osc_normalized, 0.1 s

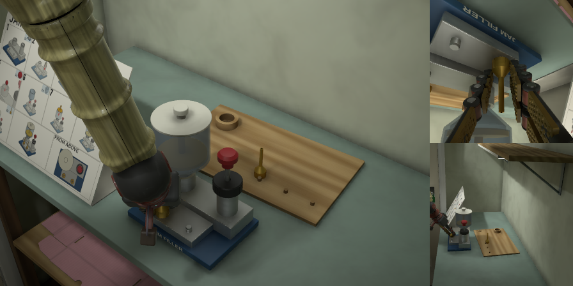R 617 6 69, 34 50 -80, -84 54 -2, 25. Camera 282 -686 810, 44 66 -62, 83 -55 0

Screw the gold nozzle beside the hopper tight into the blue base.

[-0.001, 0.001, -0.004, 0.000, 0.008, -0.210, 0.71]
